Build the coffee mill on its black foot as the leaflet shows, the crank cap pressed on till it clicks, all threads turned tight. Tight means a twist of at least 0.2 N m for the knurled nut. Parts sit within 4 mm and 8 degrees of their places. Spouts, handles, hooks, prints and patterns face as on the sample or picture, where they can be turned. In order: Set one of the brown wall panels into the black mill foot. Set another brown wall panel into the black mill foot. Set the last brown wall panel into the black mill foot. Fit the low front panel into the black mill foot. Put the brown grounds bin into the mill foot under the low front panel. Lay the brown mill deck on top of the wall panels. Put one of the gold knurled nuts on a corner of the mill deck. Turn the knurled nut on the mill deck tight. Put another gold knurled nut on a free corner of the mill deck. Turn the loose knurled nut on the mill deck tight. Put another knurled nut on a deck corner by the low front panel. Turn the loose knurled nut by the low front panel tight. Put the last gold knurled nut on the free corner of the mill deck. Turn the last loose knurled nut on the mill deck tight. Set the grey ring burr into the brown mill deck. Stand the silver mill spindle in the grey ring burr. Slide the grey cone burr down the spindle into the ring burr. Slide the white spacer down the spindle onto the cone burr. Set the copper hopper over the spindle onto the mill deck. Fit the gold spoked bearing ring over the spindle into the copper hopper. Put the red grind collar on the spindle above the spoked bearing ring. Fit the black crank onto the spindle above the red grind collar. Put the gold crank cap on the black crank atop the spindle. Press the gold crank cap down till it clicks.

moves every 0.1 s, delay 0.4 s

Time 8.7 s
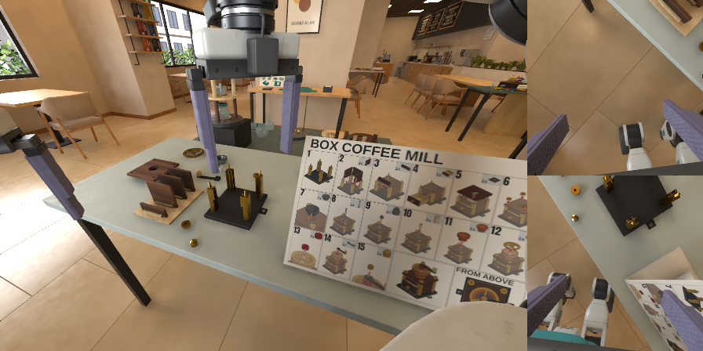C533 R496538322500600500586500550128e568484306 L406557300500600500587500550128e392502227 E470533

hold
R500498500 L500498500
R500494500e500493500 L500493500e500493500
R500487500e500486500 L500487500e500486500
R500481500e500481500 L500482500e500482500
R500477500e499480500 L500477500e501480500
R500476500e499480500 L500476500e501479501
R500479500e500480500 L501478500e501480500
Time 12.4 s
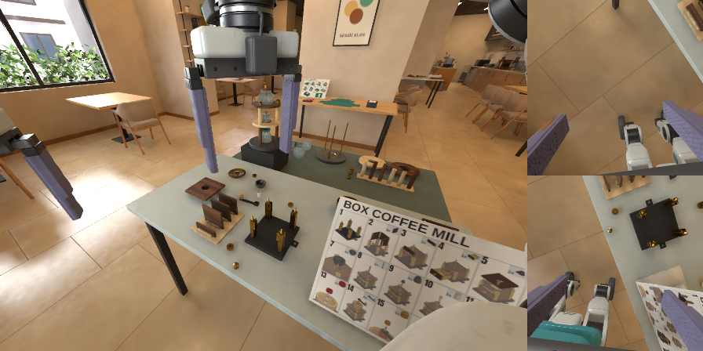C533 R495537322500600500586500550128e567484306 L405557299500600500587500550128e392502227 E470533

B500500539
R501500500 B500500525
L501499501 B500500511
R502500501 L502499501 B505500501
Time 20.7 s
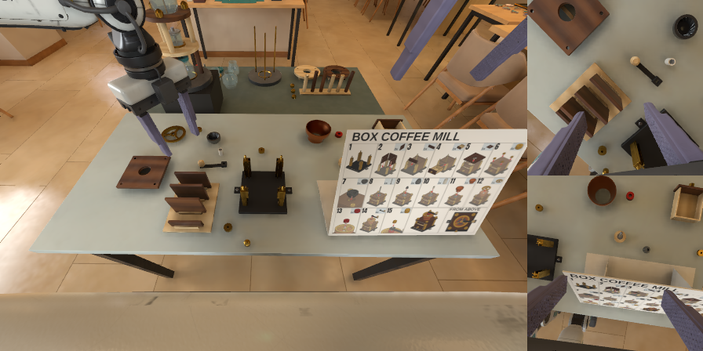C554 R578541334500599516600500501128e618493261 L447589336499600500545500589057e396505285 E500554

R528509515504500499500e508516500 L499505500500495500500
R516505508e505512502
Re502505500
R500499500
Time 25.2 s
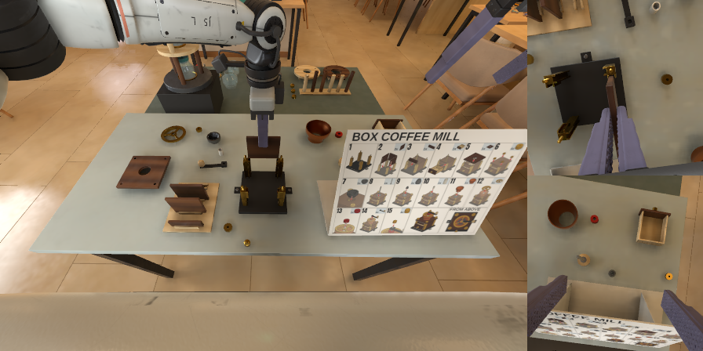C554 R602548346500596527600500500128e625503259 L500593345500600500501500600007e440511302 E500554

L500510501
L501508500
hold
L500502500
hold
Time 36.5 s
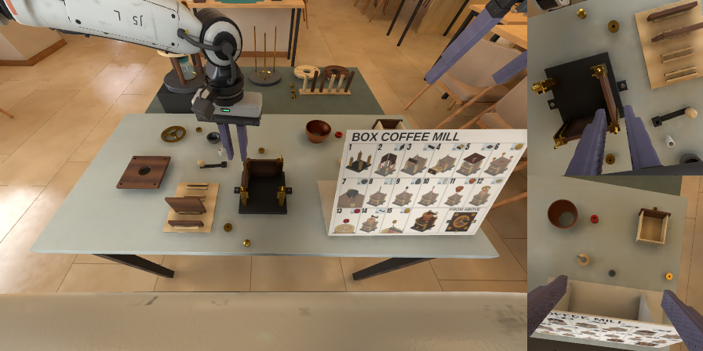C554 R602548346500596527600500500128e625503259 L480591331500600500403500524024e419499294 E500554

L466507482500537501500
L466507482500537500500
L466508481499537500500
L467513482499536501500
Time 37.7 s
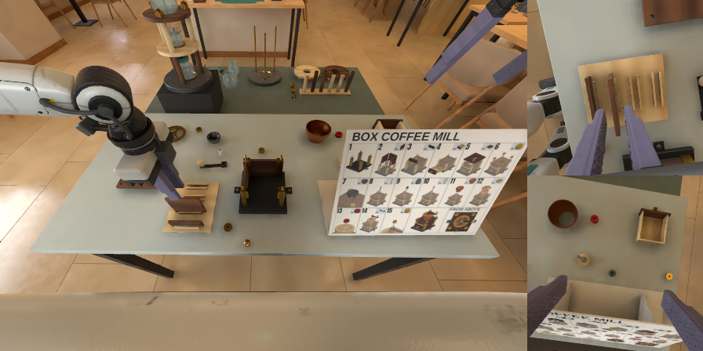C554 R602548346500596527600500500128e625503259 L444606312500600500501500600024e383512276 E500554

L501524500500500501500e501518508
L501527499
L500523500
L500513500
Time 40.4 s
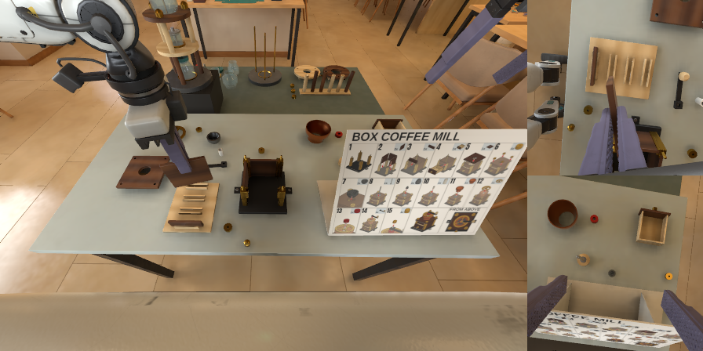C554 R602548346500596527600500500128e625503259 L461578316499600500466500594007e395500282 E500554

L551498515501467499500e549492514
L551501516501466499500e551495512
L551503515501466499500e552498509
L550508515501467499500
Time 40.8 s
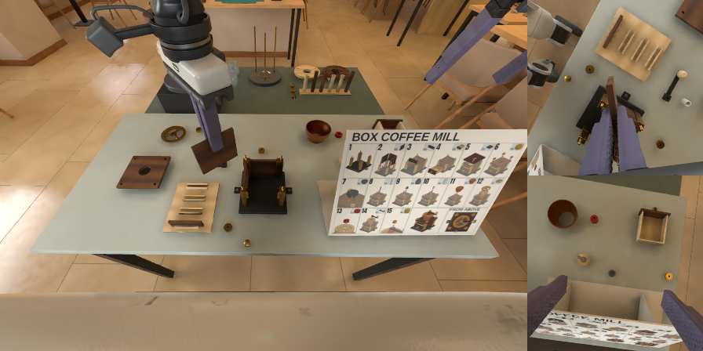C554 R602548346500596527600500500128e625503259 L481569322499600499428500569007e415492288 E500554

L546516514501469500500
L533530510501478500500
L518543506501487499500
L507544503
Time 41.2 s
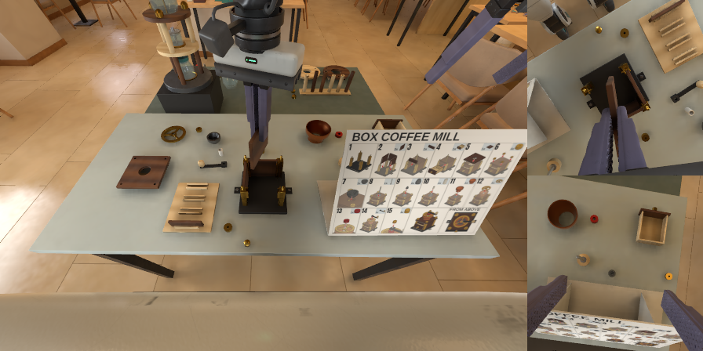C554 R602548346500596527600500500128e625503259 L503571329500600500403500524007e439491293 E500554

L501538501
L500522501500500500500
L500507500
hold
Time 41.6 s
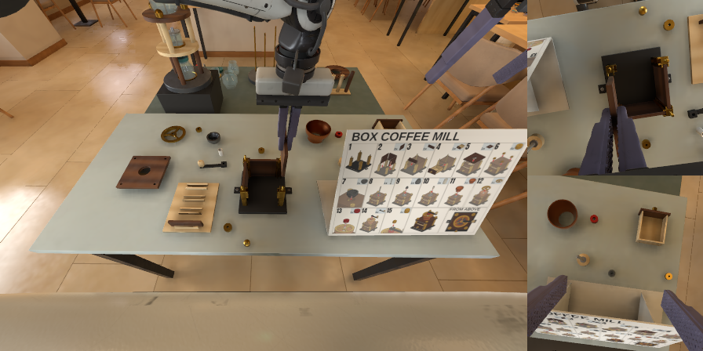C554 R602548346500596527600500500128e625503259 L514587331500600500400500501007e450500297 E500554

hold
hold
hold
L499504500
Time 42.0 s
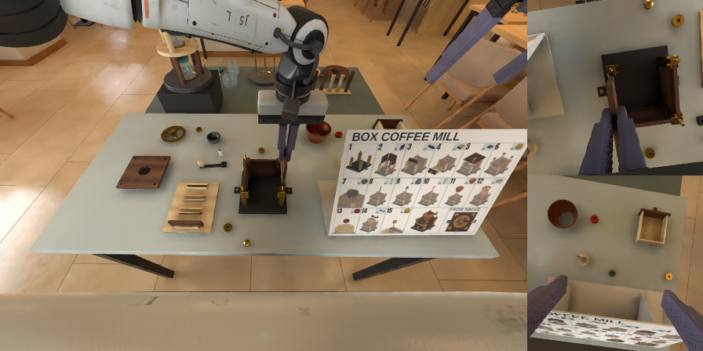C554 R602548346500596527600500500128e625503259 L514593332500600500400500501007e451502298 E500554

L499508500
L500509500
L500508500
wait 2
L500500500
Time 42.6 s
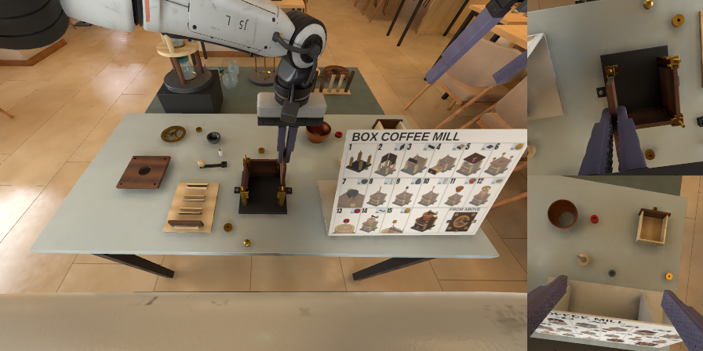C554 R602548346500596527600500500128e625503259 L513595331500600500400500501007e451504298 E500554

hold
L500502500
L500513500
L500525500
L500534500
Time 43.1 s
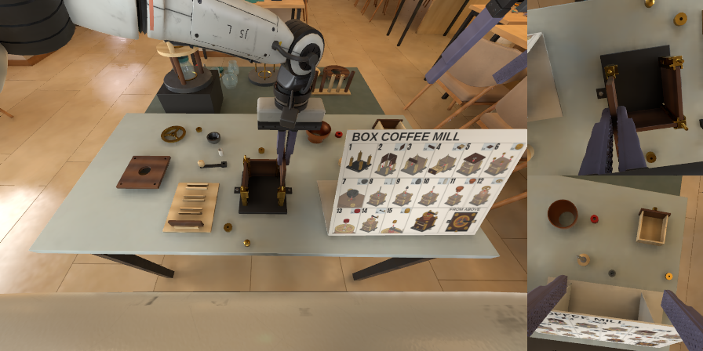C554 R602548346500596527600500500128e625503259 L513597331500600500400500501007e451504299 E500554

L500536500
L500530500
L500520501501500500517
L500510500
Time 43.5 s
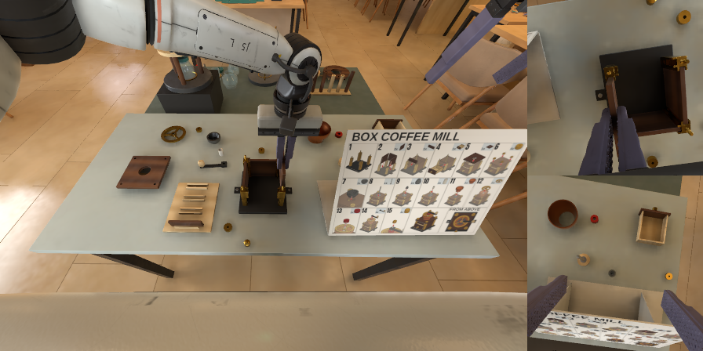C554 R602548346500596527600500500128e625503259 L513604331500600500400500501007e452509300 E500554

L500504500
hold
hold
hold
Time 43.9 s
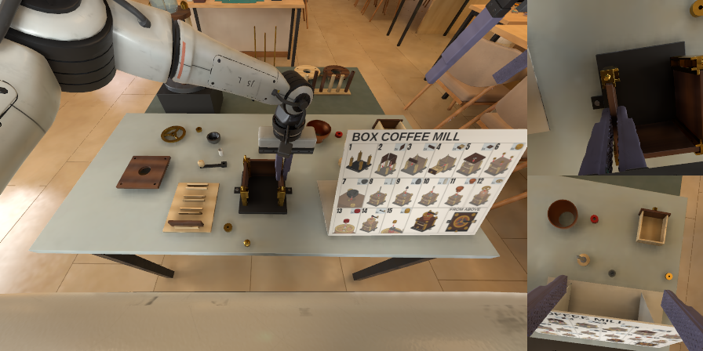C554 R602548346500596527600500500128e625503259 L513616331500600500400500501008e454514301 E500554

L500488500
L500476500
L499469500e496480495
L497465498499502500497
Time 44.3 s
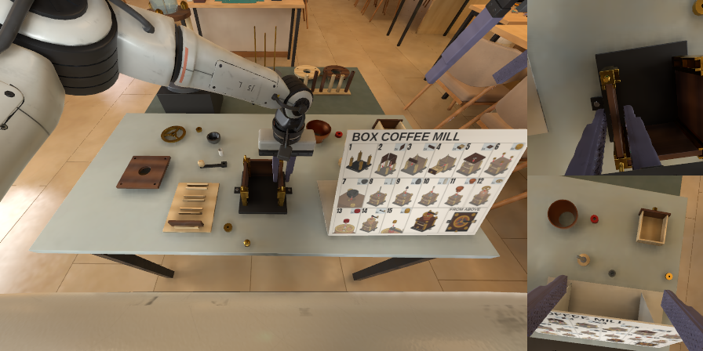C554 R602548346500596527600500500128e625503259 L513617331500600500400500501024e454515302 E500554

L486464494499509500497
L474467489500517500500
L463477484500524500500
L456488480499529500500
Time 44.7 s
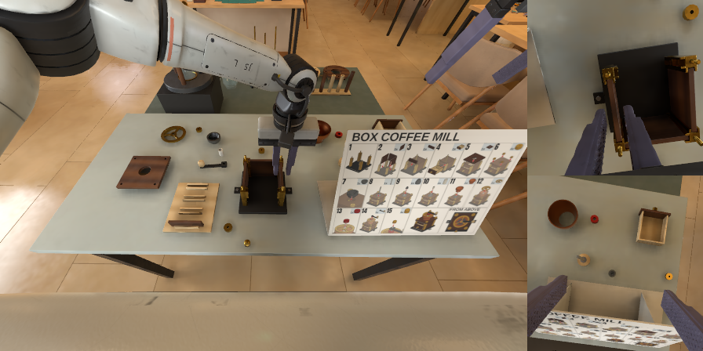C554 R602548346500596527600500500128e625503259 L513604331500600500400500503024e451507300 E500554

L453496479499530500500
L452499479499531501500
L452502479499531501500e454499486
L453506480500531501500
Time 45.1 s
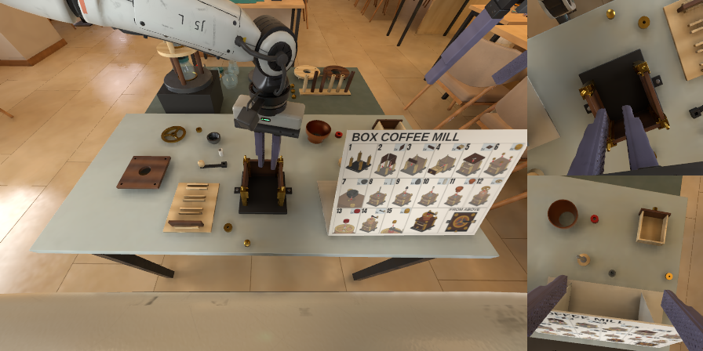C554 R602548346500596527600500500128e625503259 L498593325500600501407500537021e433498296 E500554

L455512480500530501500
L456518480499528501500
L457522481499528501500
L458523481499528500500
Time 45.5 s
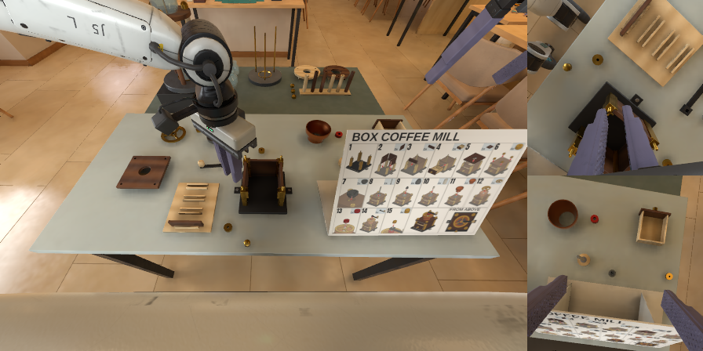C554 R602548346500596527600500500128e625503259 L476594315500600501434500575021e411497290 E500554

L459525482499527500500e459529479
L462527483500525501500e461536478
L472530488500518501500e473534484
L484529494500510501500e486529493
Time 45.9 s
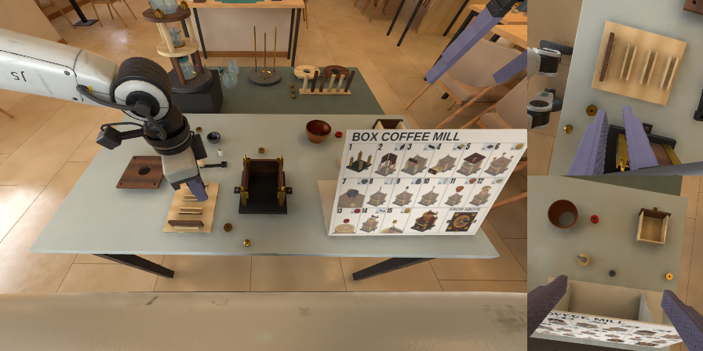C554 R602548346500596527600500500128e625503259 L457603307501600500473500596021e392505282 E500554

L494518498e496517500
L499506499
hold
hold
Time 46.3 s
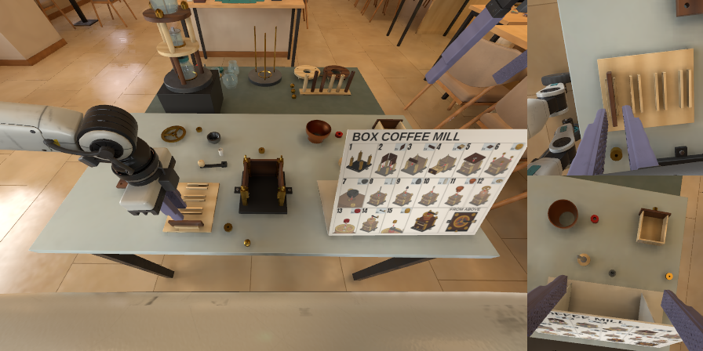C554 R602548346500596527600500500128e625503259 L445615301500600500501500600021e380520275 E500554

L500511500499500500500
L500523499
L501525499
L500520500
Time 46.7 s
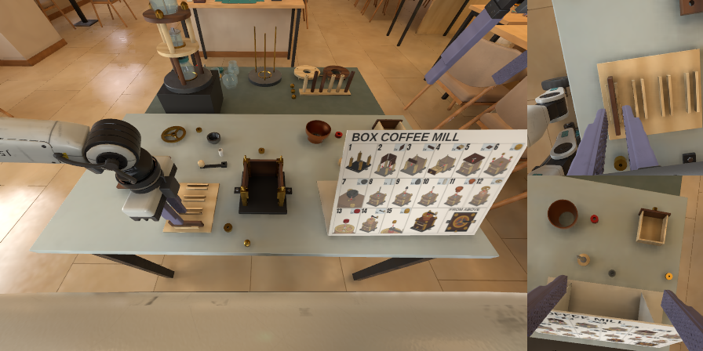C554 R602548346500596527600500500128e625503259 L444617301500600500501500600021e380521275 E500554

L500512500e501509502
L500504500e500506500
hold
L500499500500500500479
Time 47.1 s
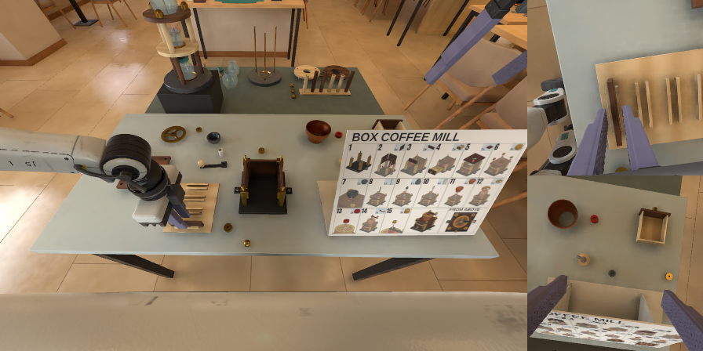C554 R602548346500596527600500500128e625503259 L445627301500600499501501600021e381526278 E500554

L500500500
hold
hold
hold
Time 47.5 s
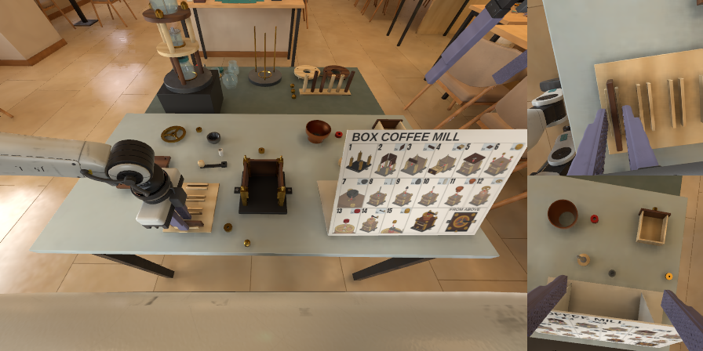C554 R602548346500596527600500500128e625503259 L445628301500600499501501600021e381527278 E500554

hold
hold
hold
L500489500
L501476500
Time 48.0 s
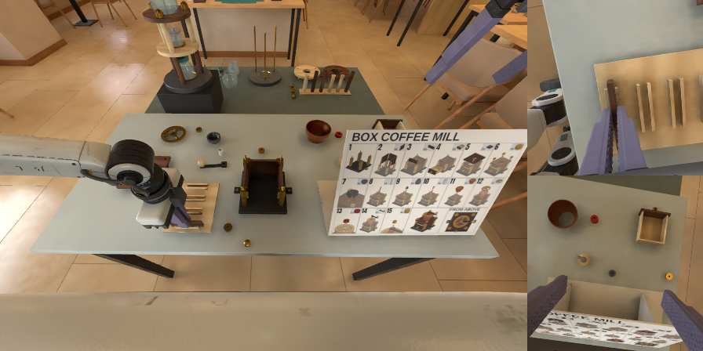C554 R602548346500596527600500500128e625503259 L445628301500600499501501600007e381527278 E500554

L504464501
L509458503
L519458507
L530461509e522476518
L536463511
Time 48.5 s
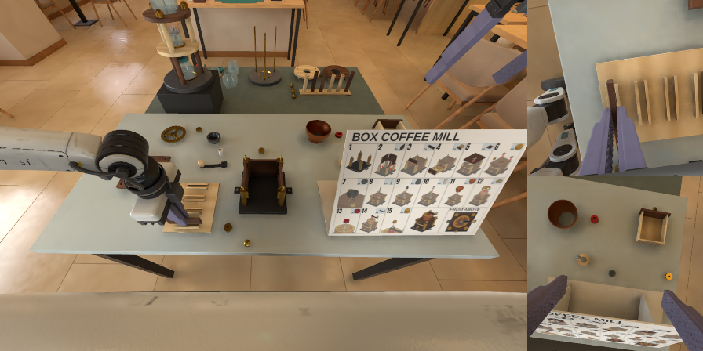C554 R602548346500596527600500500128e625503259 L445618301500600500501500600007e380523276 E500554

L537465512
L537466512
L538468512
L542475514
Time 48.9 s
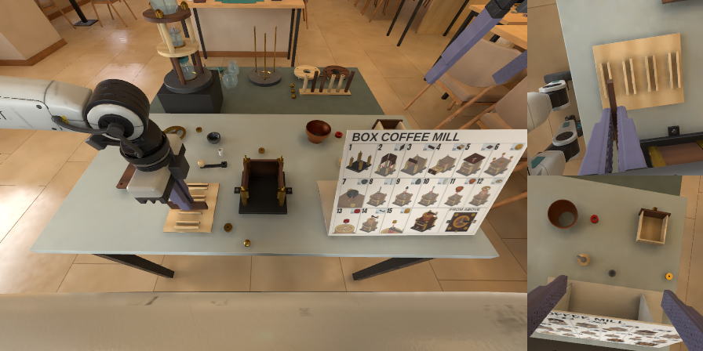C554 R602548346500596527600500500128e625503259 L457600305499600499501501600007e388514282 E500554

L546485515e543489519
L548497516e546495519
L548507516e545502518
L541521513501500499500
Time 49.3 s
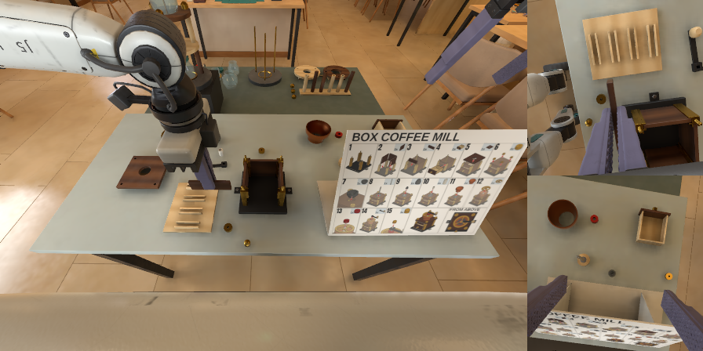C554 R602548346500596527600500500128e625503259 L475587310499600499501501600007e404507291 E500554

L531533511
L517538506
L505535502
L499521501
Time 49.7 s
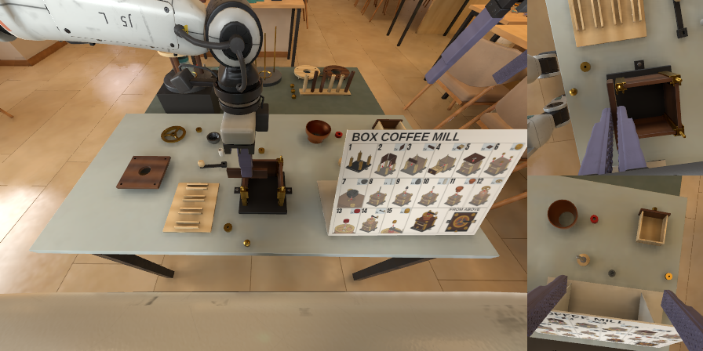C554 R602548346500596527600500500128e625503259 L495590317499600499501501600007e424507299 E500554

L499507500
L499501500
hold
hold
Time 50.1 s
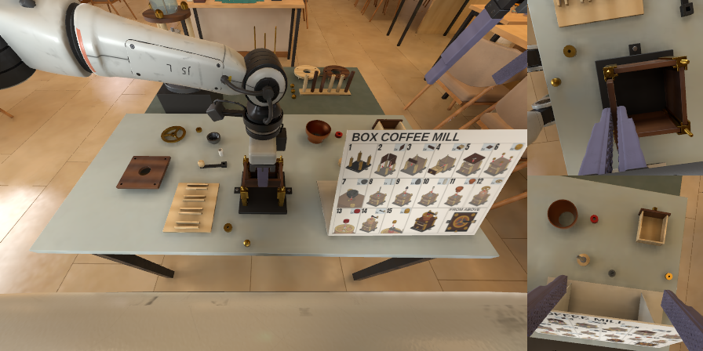C554 R602548346500596527600500500128e625503259 L500603318500600499501501600007e429515302 E500554

L500500500
L501502500
L501506499
L501509499
L501510499
L500507500501500500500
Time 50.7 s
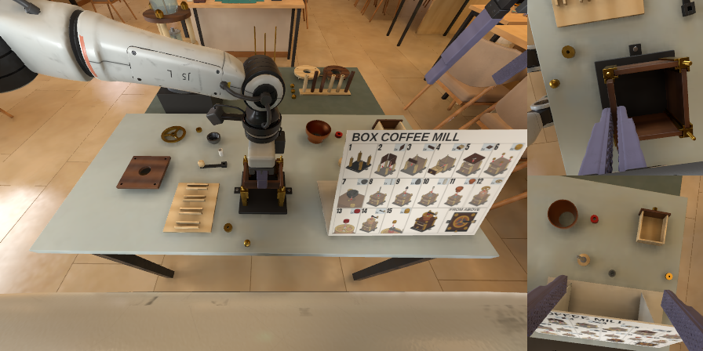C554 R602548346500596527600500500128e625503259 L499603318500600500501500600007e429515302 E500554

hold
hold
hold
L500507500
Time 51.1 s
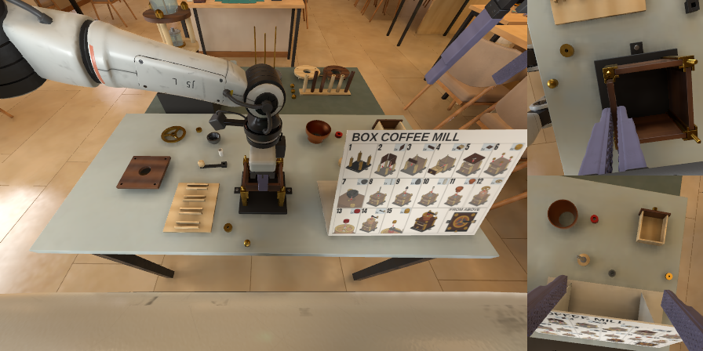C554 R602548346500596527600500500128e625503259 L500607318500600500501500600007e430517303 E500554

L500513500
L500514500
L500511500500500500515
L500507500
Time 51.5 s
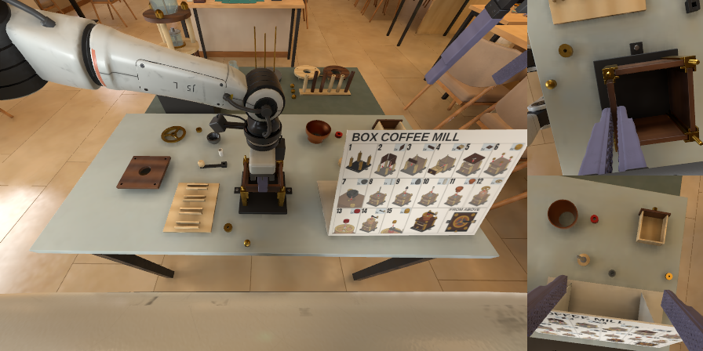C554 R602548346500596527600500500128e625503259 L500608318500600500501500600007e430517303 E500554

hold
hold
hold
hold
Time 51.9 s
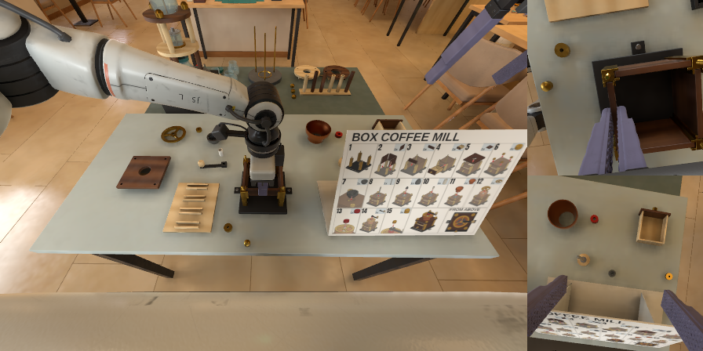C554 R602548346500596527600500500128e625503259 L500613318500600501501499600007e431520303 E500554

hold
hold
L500488500
L500475500
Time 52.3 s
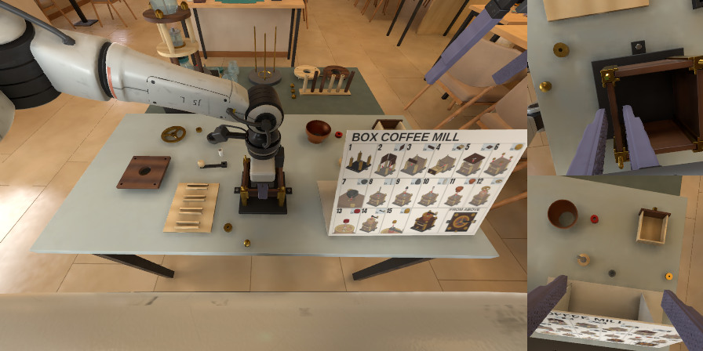C554 R602548346500596527600500500128e625503259 L500614318500600501501499600022e431520303 E500554

L498463500
L494456499e491475492
L479460497
L464470495
L454480493
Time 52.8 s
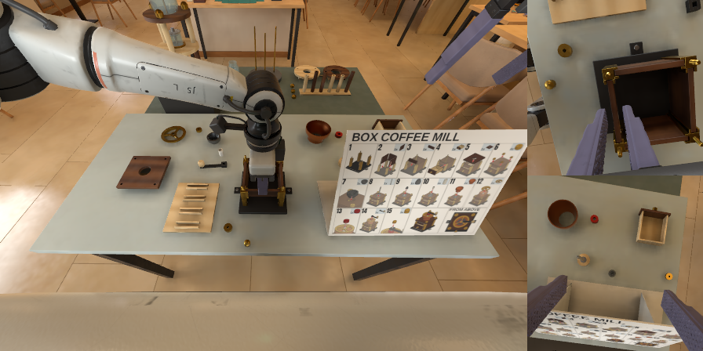C554 R602548346500596527600500500128e625503259 L499604318500600501501499600022e429515302 E500554

L449487493
L448490493
L448491493499500501500e455499473
L448492493e458502471
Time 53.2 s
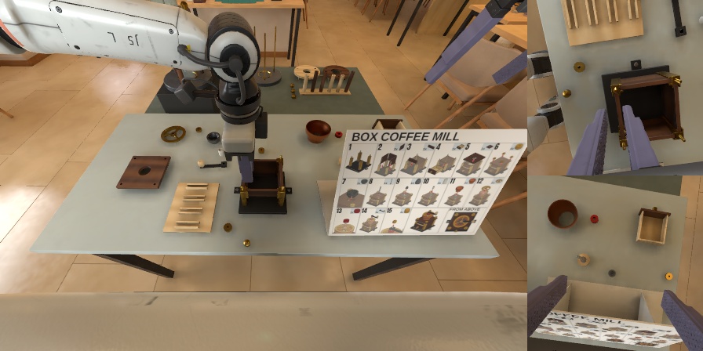C554 R602548346500596527600500500128e625503259 L485589316500600501501499600022e414507296 E500554

L448493493e459505468
L449498493e463508467
L453504493
L469518496
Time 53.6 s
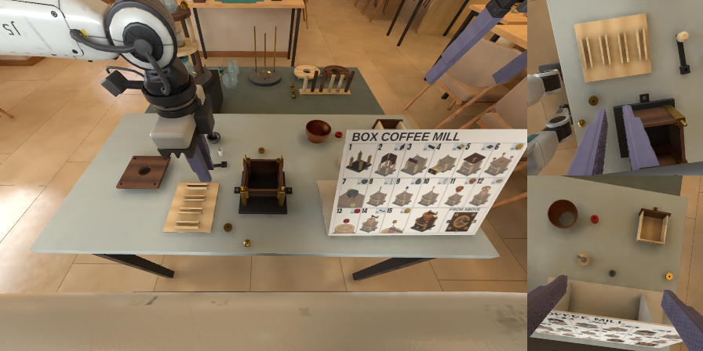C554 R602548346500596527600500500128e625503259 L462585313501600501501499600022e393507284 E500554

L487528499
L497521500
L500507500
hold
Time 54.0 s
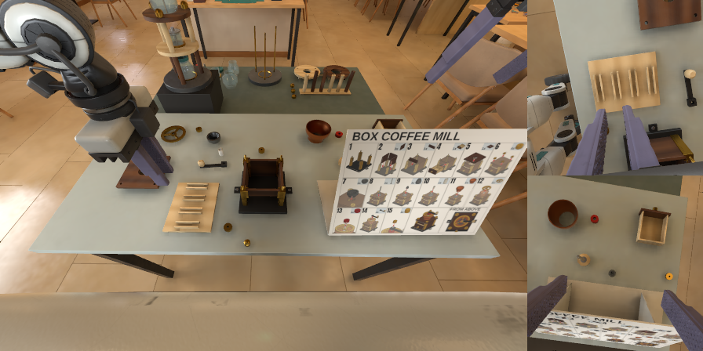C554 R602548346500596527600500500128e625503259 L443587310501600500501500600022e379513271 E500554

hold
B501500500
B509500500
B523500500
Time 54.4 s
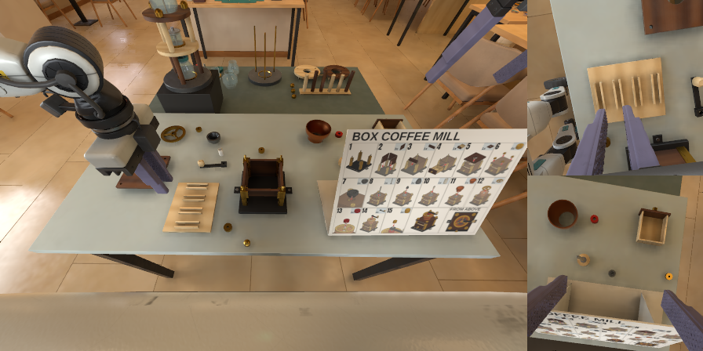C554 R602548346500596527600500500128e625503259 L442593310500600500501500600022e379515272 E500554

B538500500
L500502503 B549500499
B554500499
B551500499
B542500500
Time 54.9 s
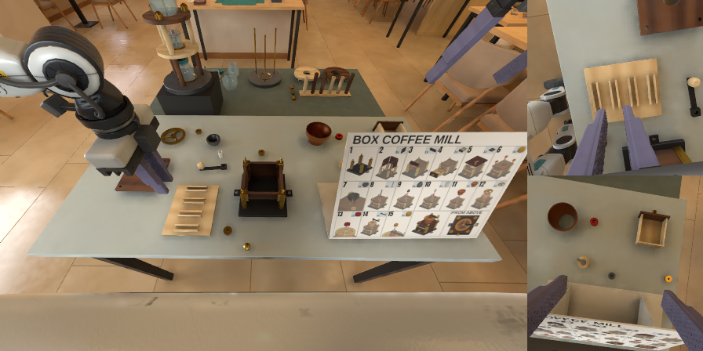C554 R602547346500596527600500500128e625503262 L442592310500600501501499600022e379515275 E500554

B529500500
B513500500
hold
hold
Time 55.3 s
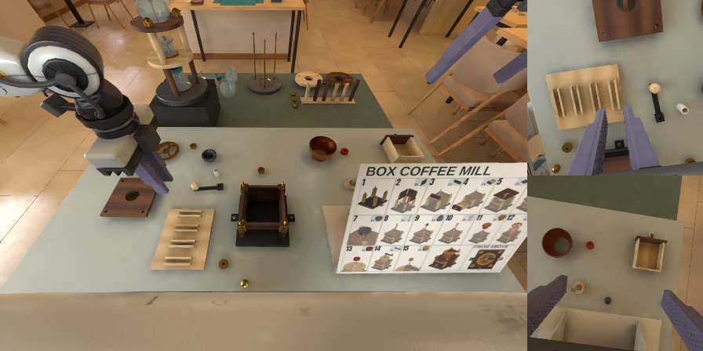C554 R602548346500596527600500500128e625503261 L442593310500600500501500600022e379515273 E500554

hold
hold
hold
hold
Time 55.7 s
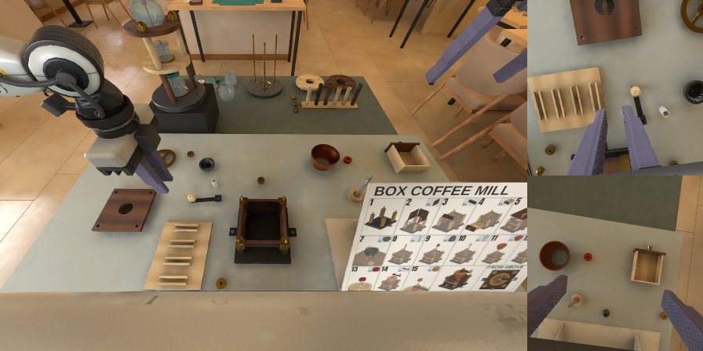C554 R602548346500596527600500500128e625503259 L442592310500600500501500600022e379515272 E500554

R504508501498511500487
R508517504496522500500
R511523505495529501500
R512526505495534502500
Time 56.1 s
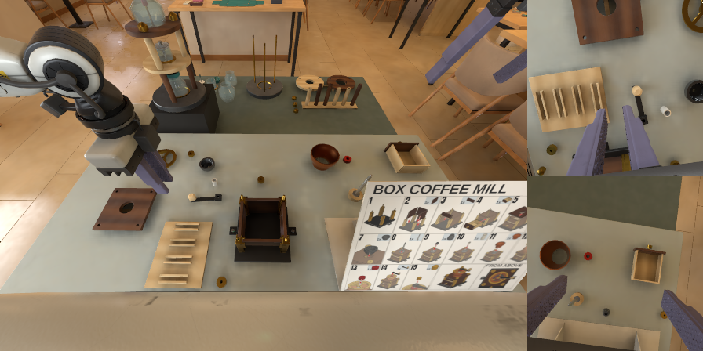C554 R602548346500596527600500500128e625503259 L442593310500600500501500600022e379515271 E500554

R513527504495535503500
R512527505496535503500
R512527505496536504500
R511527505496536504500
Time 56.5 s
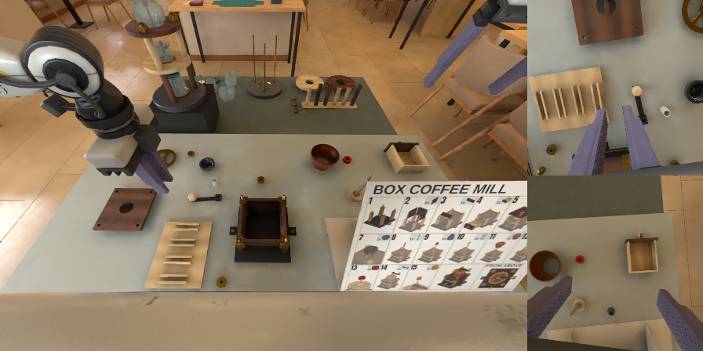C554 R606556347507598519594500465115e622503264 L442593310500600500501500600022e379515271 E500554

R511527505497535505500
R510526506498535505500
R510526506499535505500
R509527506500535506500
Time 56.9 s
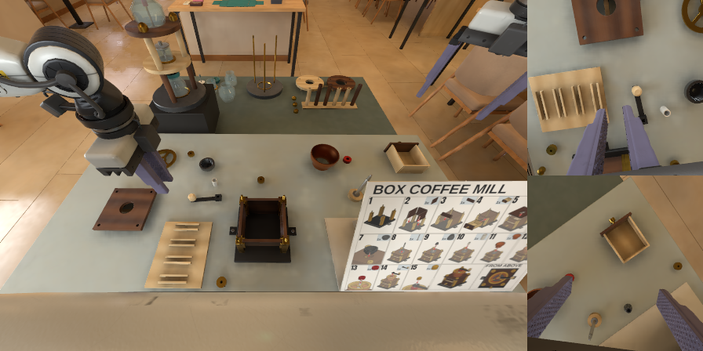C554 R611568350509599507561500421115e618506272 L442592310500600500501500600022e379515271 E500554

R510527507501536506500
R510526508501536505500
R510526508502535505500
R510526509503535505500
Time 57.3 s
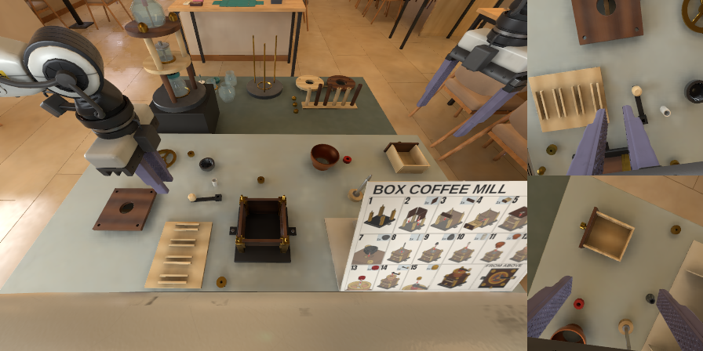C554 R616580352503600500511500401115e616512277 L442593310500600500501500600022e379515271 E500554

R511526509504535505500
R511526509504535505500
R511526509505535504500
R511526510505536503500
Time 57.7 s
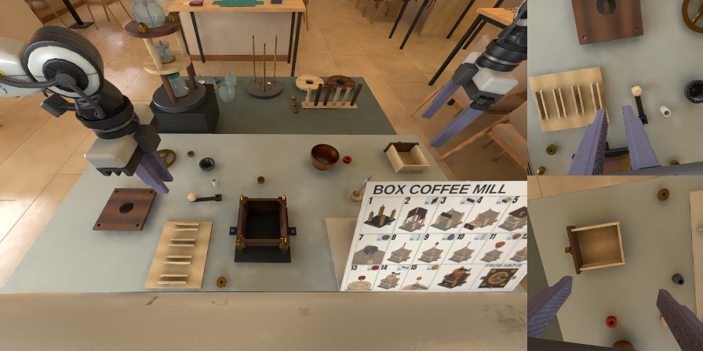C554 R620592356495600503457500410115e617519279 L442593310500600500501500600022e379515271 E500554

R512526509505536503500
R513526509506535502500
R512523508506531501500
R510518507505525501500e504510496
